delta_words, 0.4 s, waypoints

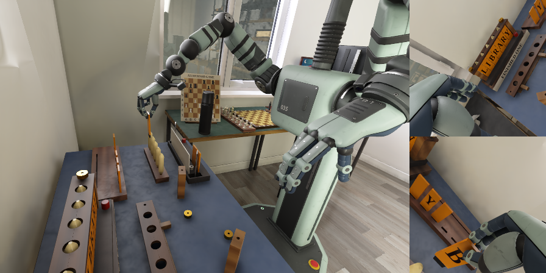R -179 255 706, -2 100 -1, -91 -2 -42, 0, tips 12 31 104, 20 44 105, 4 44 105, -9 35 47. L 170 154 240, -1 100 0, 98 1 17, 81, tips 13 10 103, 18 -89 104, 3 -89 105, -11 -90 102. Base. Camera 463, 4 41 91, 99 -10 0

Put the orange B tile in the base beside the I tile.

R right 100 up 9 away 15 tipaway 0 close 1t501514494i498493497m500492496r500500500 L right 0 B500500500
